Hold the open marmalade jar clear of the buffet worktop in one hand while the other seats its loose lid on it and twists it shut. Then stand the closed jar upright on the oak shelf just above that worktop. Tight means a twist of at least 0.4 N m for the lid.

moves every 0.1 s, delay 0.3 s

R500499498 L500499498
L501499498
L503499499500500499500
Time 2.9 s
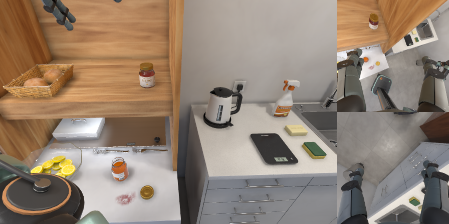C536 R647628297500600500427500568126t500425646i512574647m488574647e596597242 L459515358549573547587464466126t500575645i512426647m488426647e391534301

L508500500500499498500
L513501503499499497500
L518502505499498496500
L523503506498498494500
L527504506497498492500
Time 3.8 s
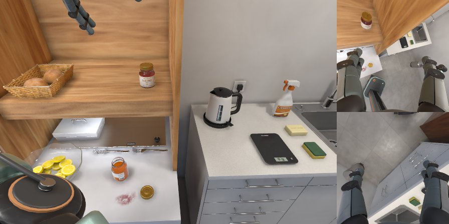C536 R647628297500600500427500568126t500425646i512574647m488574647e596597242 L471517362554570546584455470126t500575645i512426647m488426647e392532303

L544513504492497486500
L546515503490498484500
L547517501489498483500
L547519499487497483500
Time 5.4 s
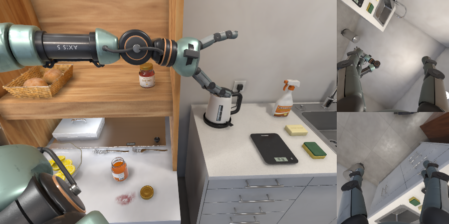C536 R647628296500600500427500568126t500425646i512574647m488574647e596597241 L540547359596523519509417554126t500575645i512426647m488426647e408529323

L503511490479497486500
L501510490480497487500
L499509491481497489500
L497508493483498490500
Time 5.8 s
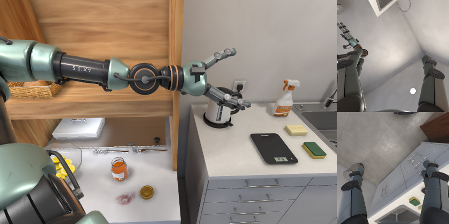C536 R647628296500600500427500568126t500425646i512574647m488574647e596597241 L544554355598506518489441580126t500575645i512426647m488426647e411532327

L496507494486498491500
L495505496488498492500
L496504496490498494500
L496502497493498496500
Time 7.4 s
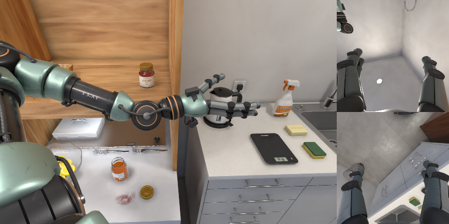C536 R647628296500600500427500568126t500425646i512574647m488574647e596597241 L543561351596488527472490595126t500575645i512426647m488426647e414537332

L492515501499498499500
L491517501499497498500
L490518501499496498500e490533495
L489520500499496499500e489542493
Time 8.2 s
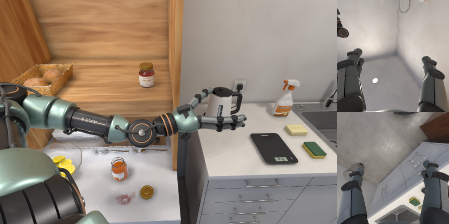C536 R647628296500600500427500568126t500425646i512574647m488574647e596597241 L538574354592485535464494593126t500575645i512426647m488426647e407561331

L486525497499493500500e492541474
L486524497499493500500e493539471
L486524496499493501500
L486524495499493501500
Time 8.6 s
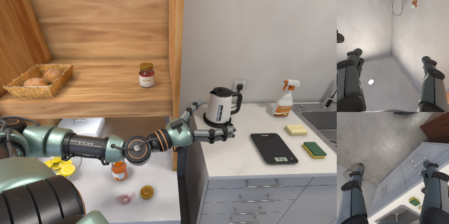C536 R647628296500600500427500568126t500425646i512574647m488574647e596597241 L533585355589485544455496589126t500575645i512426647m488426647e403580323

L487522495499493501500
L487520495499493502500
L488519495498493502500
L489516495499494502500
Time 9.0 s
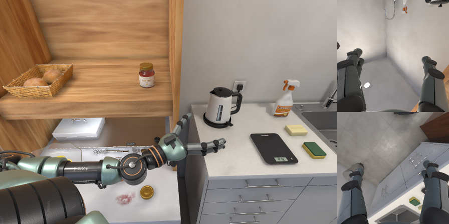C536 R647628296500600500427500568126t500425646i512574647m488574647e596597242 L526597354583486554446497584126t500575645i512426647m488426647e400596309

L490514495499495502500
L492512495499496502500
L493509496499497501500
L495506497500497501500
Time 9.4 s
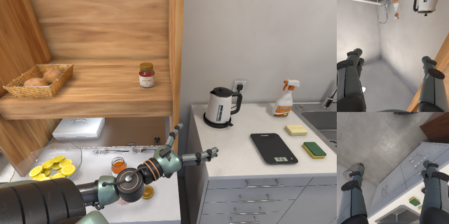C536 R647628296500600500427500568126t500425646i512574647m488574647e596597242 L521605353578489562437497578126t500575645i512426647m488426647e399606295

L496504498500498501500
L498501498
hold
hold
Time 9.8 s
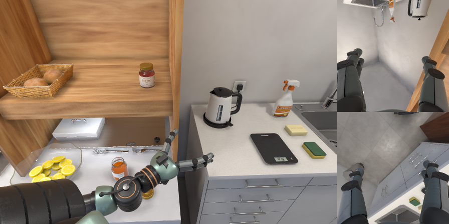C536 R647628297500600500427500568126t500425646i512574647m488574647e596597242 L518610352574492566433497574126t500575645i512426647m488426647e400610287

hold
hold
hold
L499498497
hold
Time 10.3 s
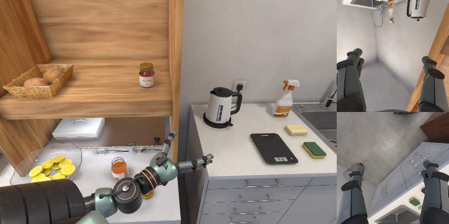C536 R647628297500600500427500568126t500425646i512574647m488574647e596597242 L518611351574492567433497574126t500575645i512426647m488426647e399610286

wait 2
R498501501501503501500t500507500i500493500m500493500 L496502502498498500500t500492500i500508500m500508500
R496503504501507503500t500512500i500488500m500488500 L491507505497496501500t500488500i500512500m500512500
R494506508501513505500t500511500i500489500m500489500 L484515509494493501500t500489500i500511500m500511500
R491508511502519507500t500509499i500491499m500491499 L477522514491489501500t500499500i500501500m500501500
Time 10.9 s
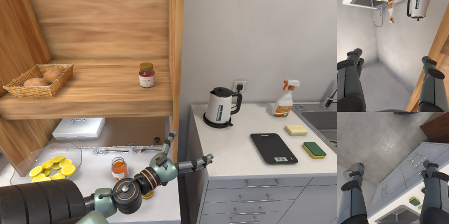C536 R647628297500600500427500568126t500425646i512574647m488574647e596597242 L518610351574492567433497574126t500575645i512426647m488426647e399610286

R487510514502525510500t500503502i500497501m500497501 L469528517488485501500t500490502i500507502m500507502
R485512515501528512500t500496500i500499500m500499500 L462532518485482502500t500500499i500503500m500503500
R484511514500529513500t500499500i500499500m500499500 L458532515483480502500t500499499i500503499m500503499
R483509513499530514500t500502498 L455531512483478502500t500499500i500500499m500500499
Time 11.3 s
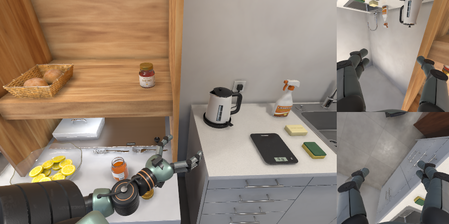C536 R645631300493600502441494581106t500438646i512561647m488561647e596595243 L512617356567499575425502567109t500564646i512437647m488437647e397607288

R482507512498530514500t500504500i500500499m500500499 L452530509482476503500t500485501i500509501m500509501
R482505510496529514500t500513501i500491501m500491501 L452529507481475504500t500497500i500502500m500502500
R480505509495529516500t500502500i500500499m500500499 L451528506481474504500t500504499i500498500m500498500
R480503508494529516500t500506500i500495500m500495500 L451528505482474504500t500508499i500495499m500495499
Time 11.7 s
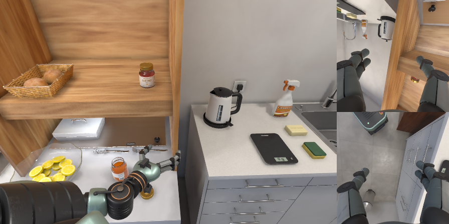C536 R637636307476597509483487598103t500438646i512558647m488558647e598590244 L494632363542521588409513540104t500562646i512441647m488441647e394600292

R482501507493528516500t500495499i500504499m500504499 L452527504483475505500i500496499m500496499
R481500506493527517500i500503500m500503500 L452526504483475505500
R481499506492526518500 L458522502485477505500
R481499506491525519500 L466517501489481504500
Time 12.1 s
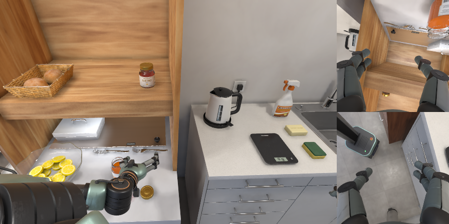C536 R629638313460590515528496596093t500444646i512555647m488555647e598588245 L472646367507547588401513501101t500560646i512442647m488442647e394592302

R481498505490525520500 L475512500492486502500
R481498505489524520500 L484505499495492501500
R482498506488523520500 L493501499497496501500
R482498507488523521500
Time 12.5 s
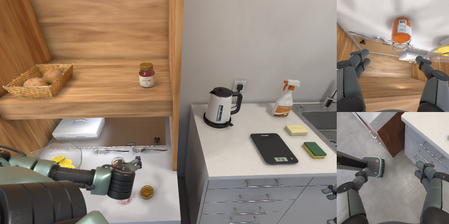C536 R620638316445580524561520577100t500441646i512558647m488558647e598589244 L453657368476564573406503466104t500561646i512440647m488440647e396587310

R482498507488522521500
R483498508488521522500
R485498510488521522500
R485499510487520523500
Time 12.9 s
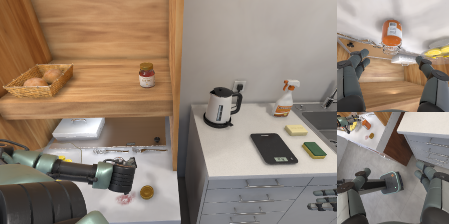C536 R612637320432566533572552546100t500441646i512558647m488558647e597593243 L449659368469567567409500459104t500561646i512440646m488440646e397585313

R486500511487519523500
R487500513486519524500
R489500513487518523500
R490501514487518523500
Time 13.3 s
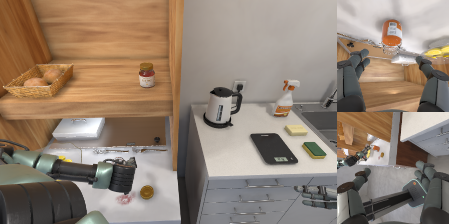C536 R605637326425549544559580512100t500441646i512558647m488558647e595598242 L449659368469567567409500459104t500561646i512440646m488440646e397585313

R490502515487518524500
R490501516486517525500
R492501516486517525500
R493502517487516525500
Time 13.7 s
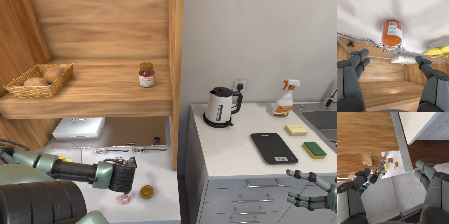C536 R600637333425533557527595481100t500441646i512558647m488558647e593602241 L449659368469567567409500459104t500561646i512440646m488440646e397585313

R493503517487516526500
R493502518487515527500
R494502518487514526500
R494502518487514526500
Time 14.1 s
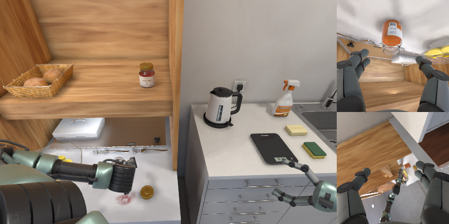C536 R597638341431518570483590460100t500441646i512558647m488558647e588606241 L449659368469567567409500459104t500561646i512440646m488440646e397585313

R493503517488514527500
R494502517488513528500
R494501517489512528500
R494502516489512528500
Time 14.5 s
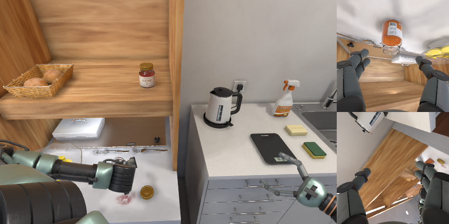C536 R594639350443508581442566452100t500441646i512558647m488558647e583610241 L449659368469567567409500459104t500561646i512440646m488440646e397585313

R494502514491510524500
R495501511493508520500
R497500506495506514500
R499500503497503509500
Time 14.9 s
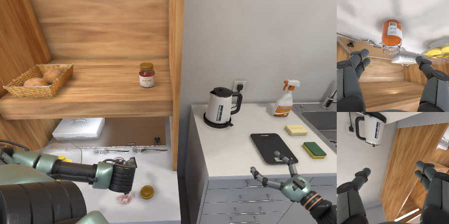C536 R592641359457501590413525458100t500441646i512558647m488558647e577612243 L449659368469567567409500459104t500561646i512440646m488440646e397585313

hold
R500498499500501501500
hold
hold
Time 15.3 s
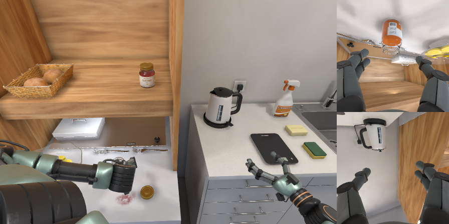C536 R591642363465500594406501465100t500441646i512558647m488558647e574613244 L449659368469567567409500459104t500561646i512440646m488440646e397585313

hold
hold
R500498496
R500498495
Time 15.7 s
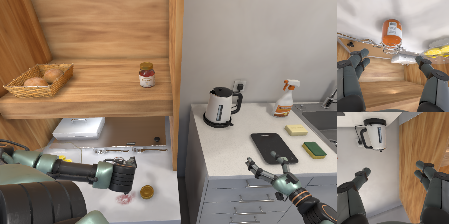C536 R591641363466500594406500466100t500441646i512558647m488558647e573613244 L449659368469567567409500459104t500561646i512440646m488440646e397585313

R499498496
hold
hold
hold
L499503502t500494500i500505500m500505500
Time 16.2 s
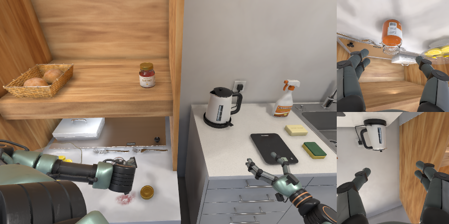C536 R591641363466500594406500466100t500441646i512558647m488558647e572615243 L449659368469567567409500459104t500561646i512440646m488440646e397585313

L497509506
R500498498 L495516511i500505500m500505500
L494522515i500504500m500504500
L494524517
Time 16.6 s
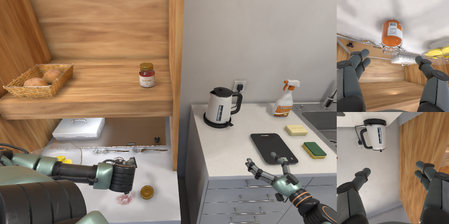C536 R591641363466500594406500466100t500441646i512558647m488558647e572615243 L449660369469567567409500459099t500558646i512442646m488442646e397587311

L494522516
L495518513t500498500i500504500m500504500
L496512510t500499499i500501500m500501500
L496507507t500498500i500503500m500503500
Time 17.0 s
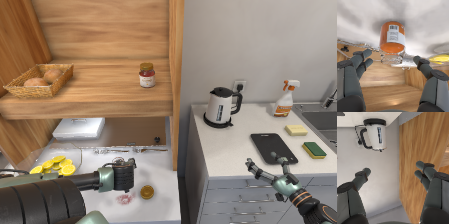C536 R591641363466500594406500466100t500441646i512558647m488558647e573615243 L446670376469567567409500458091t500555646i512447646m488447646e399600302

L497503503t500501500i500499500m500498500
L499500501t500501500
L500499499i500498500m500498500
hold
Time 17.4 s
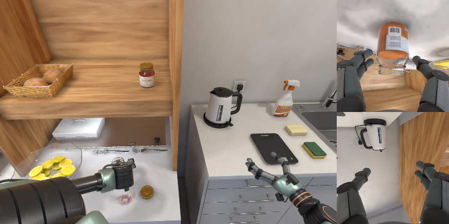C536 R591641363466500594406500466100t500441646i512558647m488558647e572614243 L444676381469567567409500459087t500553646i512449646m488449646e401607299

hold
Lt500495500i500505500m500505500
Lt500487500i500513500m500513500
hold
Li500512500m500512500
Lt500496500i500512500m500512500
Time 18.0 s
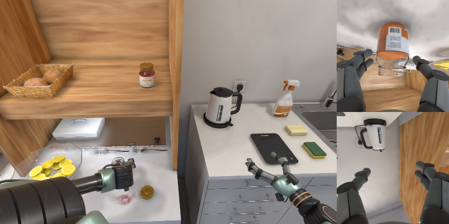C536 R591641363466500594406500466100t500441646i512558647m488558647e572615243 L444676381469567567409500459085t500552645i512450646m488449646e402607299

Lt500506500i500501500m500506500
Lt500497500i500506500m500505500
Lt500484498i500512498m500510498
Lt500475496i500520496m500518496
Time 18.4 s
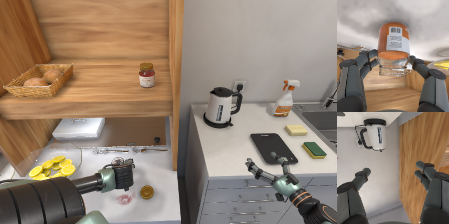C536 R591641363466500594406500466100t500441646i512558647m488558647e572615243 L444676381469567567409500459065t500544646i512461647m488462647e401607299

Lt500478496m500519496
Lt500473494i500525495m500524495
hold
Li500524495
Lm500522495
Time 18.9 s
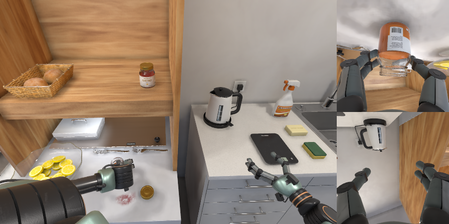C536 R591641363466500594406500466100t500441646i512558647m488558647e573615243 L444676381469567567409500459062t500543645i512462646m488464646e402607299

hold
L500497499
L501493499
L504487498501501500500
L508482496500503500500
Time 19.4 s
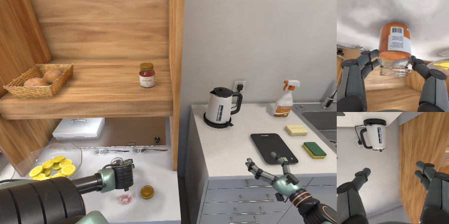C536 R591641363466500594406500466100t500441646i512558647m488558647e573614243 L444676381469567567409500459062t500543645i512463646m488466646e402607299

L516478494500506500500
L528476492500510500500
L538478489500513500500
L544480488501516500500
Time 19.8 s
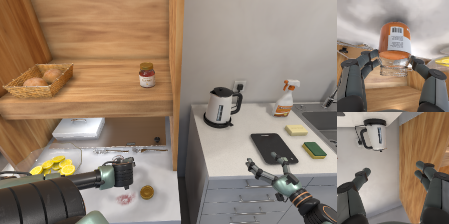C536 R591641363466500594406500466100t500441646i512558647m488558647e573614242 L447671380472567568408500462062t500543645i512463646m488466646e400603301

L547482486501517500500
L547483485500518500500
L548484485500519500500
L547484485500519500500
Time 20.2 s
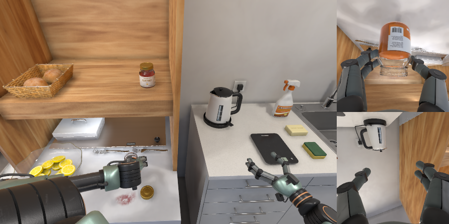C536 R591641363466500594406500466100t500441646i512558647m488558647e572615243 L464663376487567573402500482062t500543645i512463646m488466646e401604301

L545484485500519500500
L544485486500519500500
L543485488501519500500
L544484490501519499500
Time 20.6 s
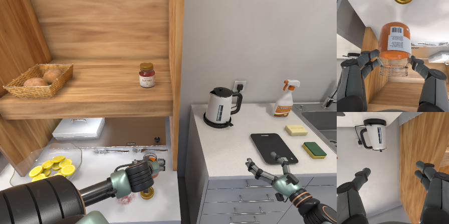C536 R591641363466500594406500466100t500441646i512558647m488558647e572615243 L485656371507567573400500510062t500543645i512463646m488466646e408617293

L544482494500519499500
L546482497500519500500
L547481502500519500500
L548480505500519500500
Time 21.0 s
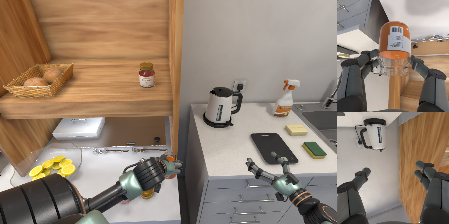C536 R591641363466500594406500466100t500441646i512558647m488558647e572615243 L505651367528567569407500537062t500543645i512463646m488466646e419627288

L547479508500518500500
L547479511500517500500
L547478514500518500500
L546479515501518500500
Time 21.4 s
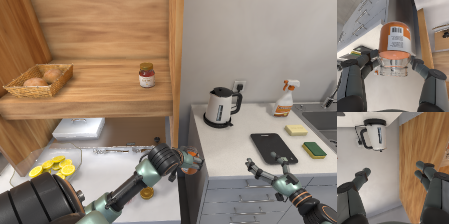C536 R591641363466500594406500466100t500441646i512558647m488558647e572615243 L526643368545567558421500561062t500543645i512463646m488466646e436634291

L545479515501518499500
L545479515500518499500
L542481514500518500500
L541482513501518500500
